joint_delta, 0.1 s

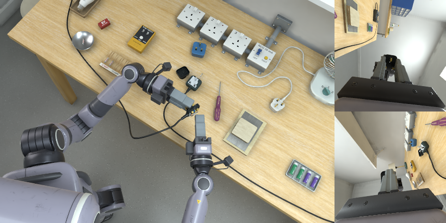R joints 64 -12 -73 54 -36 18 5, 504 277 208, 19 98 0, -3 1 -100, 0. L joints 8 22 29 110 92 -71 -140, 477 325 222, 73 -68 -2, 1 -1 100, 27. Torso joints 307. Camera 292 -45 1248, 10 33 -94, 98 -21 4

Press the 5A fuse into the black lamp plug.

R500495499497500498500500 L500500500500500500501474
